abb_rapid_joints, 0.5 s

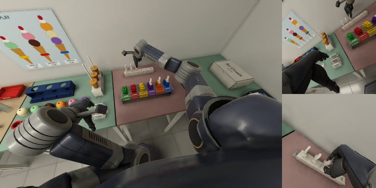R joints 25 77 -77 49 51 -59 36, 723 -221 918, 0 0 -100, 99 -13 0, 10, tips 15 27 124, 15 62 126, 6 44 74, -10 40 66, -22 39 60. L joints -78 49 49 142 -60 -115 -28, 327 117 1025, 0 0 -100, -100 0 0, 96, tips 15 12 123, 21 -106 124, 4 -106 125, -13 -107 122, -28 -104 102. Torso joints 570. Base. Camera 101 -27 1421, 54 -21 -82, -36 -93 0
T_ROB_R: MoveAbsJ [25.2,76.5,-77.1,49.2,50.6,-59.0,35.8], vmax, fine, tool0;
T_ROB_R: g_MoveTo 10.4;
T_ROB_R: Set_thumb [15.0,27.5,124.3];
T_ROB_R: Set_index [15.4,62.2,125.9];
T_ROB_R: Set_middle [6.4,43.5,74.2];
T_ROB_R: Set_ring [-10.1,40.2,66.0];
T_ROB_R: Set_little [-21.7,39.2,59.5];
T_ROB_L: MoveAbsJ [-77.6,49.4,48.5,142.0,-59.8,-115.3,-28.0], vmax, fine, tool0;
T_ROB_L: g_MoveTo 96.0;
T_ROB_L: Set_thumb [15.0,12.0,123.1];
T_ROB_L: Set_index [21.1,-105.7,124.2];
T_ROB_L: Set_middle [4.0,-106.2,125.3];
T_ROB_L: Set_ring [-12.6,-106.9,121.5];
T_ROB_L: Set_little [-28.2,-104.4,102.2];
Set_torso [570.5];
Set_base [0.0,0.0,0.0];

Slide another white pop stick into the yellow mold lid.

T_ROB_R: MoveAbsJ [25.2,76.6,-77.1,49.3,50.6,-59.1,35.9], vmax, fine, tool0;
T_ROB_R: g_MoveTo 0.0;
T_ROB_R: Set_thumb [15.5,36.0,122.6];
T_ROB_R: Set_index [17.3,50.3,123.4];
T_ROB_R: Set_middle [6.4,43.6,72.2];
T_ROB_R: Set_ring [-10.1,40.2,64.0];
T_ROB_R: Set_little [-21.1,39.2,58.0];
